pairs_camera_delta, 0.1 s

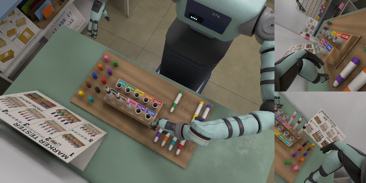R -148 -263 805, 2 34 94, -54 79 -27, 81, tips 13 -10 103, 18 89 104, 3 90 105. L 93 160 823, -24 45 86, 86 50 -3, 26, tips 12 -20 105, 18 -59 105, 4 -59 105. Base. Camera 922, -2 -34 -94

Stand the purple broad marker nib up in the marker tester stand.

L: position x=+5 y=+13 z=+19 rotation rx=+8.0 ry=+4.2 rz=+0.3 grip=+1 thumb thumb_x=+0 thumb_y=+0 thumb_z=+0 index index_x=+0 index_y=+0 index_z=-1 middle middle_x=+0 middle_y=+0 middle_z=+0 | base forward=+0 left=+0 turn_left=+0.0
